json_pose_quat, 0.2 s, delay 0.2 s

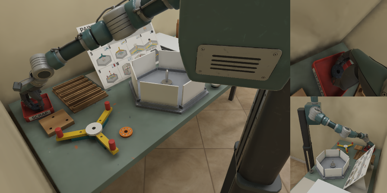R 726 -96 9, 0 2 -100, 100 -7 0, 38, tips 15 19 124, 23 70 125, 6 73 126, -10 43 56, -22 42 51. Base. Camera 74 386 529, 26 -76 -60, -96 -29 -5
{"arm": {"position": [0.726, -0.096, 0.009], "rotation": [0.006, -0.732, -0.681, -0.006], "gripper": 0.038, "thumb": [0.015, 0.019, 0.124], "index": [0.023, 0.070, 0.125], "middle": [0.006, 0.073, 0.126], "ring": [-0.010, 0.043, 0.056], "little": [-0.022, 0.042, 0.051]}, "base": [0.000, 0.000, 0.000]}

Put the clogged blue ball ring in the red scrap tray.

{"arm": {"position": [0.726, -0.097, 0.016], "rotation": [0.008, -0.722, -0.692, -0.005], "gripper": 0.041, "thumb": [0.014, 0.017, 0.124], "index": [0.024, 0.072, 0.125], "middle": [0.006, 0.075, 0.126], "little": [-0.021, 0.041, 0.051]}}
